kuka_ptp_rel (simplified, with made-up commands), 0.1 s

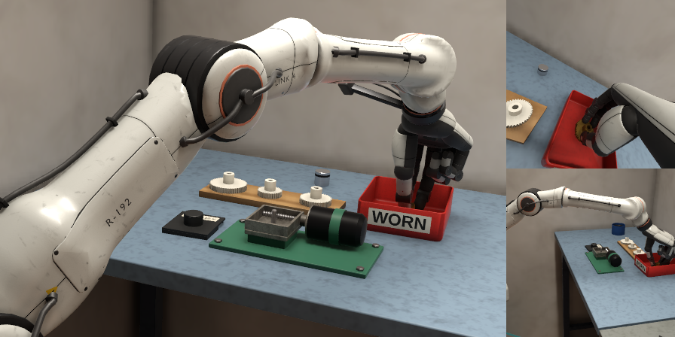R joints 30 47 50 0 55 -33, 807 -359 35, 4 4 -100, 96 -29 3, 16, tips 21 44 176, 34 81 178, 9 82 177, -14 61 79, -31 59 72. Torso joints 352. Camera -467 -368 440, 94 21 -28, 23 -97 5

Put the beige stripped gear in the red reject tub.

GRIP(38.6)
SET_thumb({thumb_x 0.0, thumb_y -2.1, thumb_z 0.1})
SET_ring({ring_x 0.0, ring_y -1.6, ring_z 3.4})
SET_little({little_x 0.1, little_y -0.4, little_z 2.8})
